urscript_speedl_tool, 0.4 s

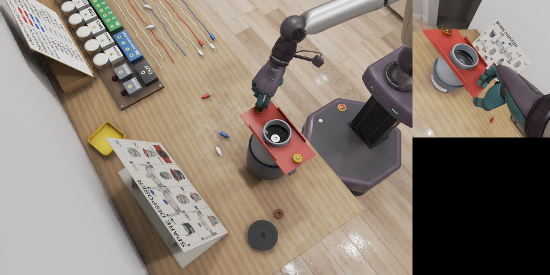R 155 964 564, -1 100 0, -58 0 -82, 31, tips 15 21 125, 23 67 124, 6 67 124, -10 40 66, -22 39 59. Base. Camera 1207, -4 91 41, 100 5 0

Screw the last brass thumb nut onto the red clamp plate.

speedl(in_tool([-0.019, 0.056, 0.000, 0.00, 0.00, 0.00]), a=5)
rq_move(155)
set_thumb([0.000, 0.000, 0.000])
set_index([0.000, 0.009, 0.002])
set_middle([0.003, 0.009, 0.004])
set_ring([0.000, 0.000, 0.000])
set_little([0.000, 0.000, 0.000])
set_base([0.000, 0.001, 0.003])
